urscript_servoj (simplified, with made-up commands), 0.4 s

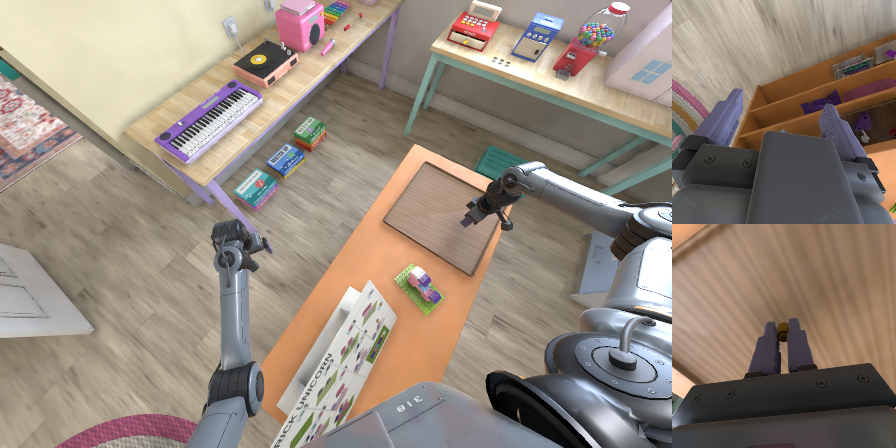R joints 37 76 -69 71 -57 -1 67, 348 -628 833, 0 0 -100, -27 96 0, 14. L joints 18 -3 -11 79 3 -98 9, 529 154 849, 0 0 -100, 0 -100 0, 94. Torso joints 591. Base. Camera 215 -23 1621, 37 -16 -91, -39 -92 0
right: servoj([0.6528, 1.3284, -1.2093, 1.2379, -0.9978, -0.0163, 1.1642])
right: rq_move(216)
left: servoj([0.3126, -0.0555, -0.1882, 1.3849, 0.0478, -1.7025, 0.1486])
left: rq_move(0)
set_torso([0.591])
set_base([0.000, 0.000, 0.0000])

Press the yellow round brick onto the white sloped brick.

right: servoj([0.5908, 1.4759, -1.1791, 1.6740, -0.9939, -0.1323, 1.4386])
right: rq_move(255)
set_base([0.000, 0.000, 0.0003])
